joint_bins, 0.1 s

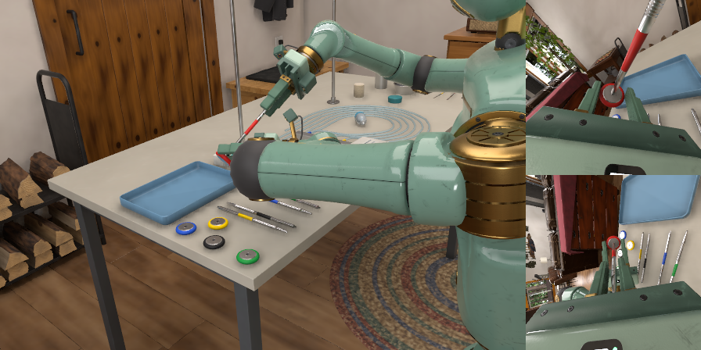R joints 85 49 -52 107 -108 72 -148, 596 -120 228, 37 72 -59, 16 -67 -72, 18. L joints 99 0 -107 91 47 -129 -73, 644 -21 146, 98 20 -7, 8 -66 -74, 44. Torso joints 183. Camera 108 762 536, 45 -78 -42, -88 -48 -5

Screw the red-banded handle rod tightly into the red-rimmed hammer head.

128 128 128 128 128 128 128 6 128 128 128 128 128 128 128 79 128
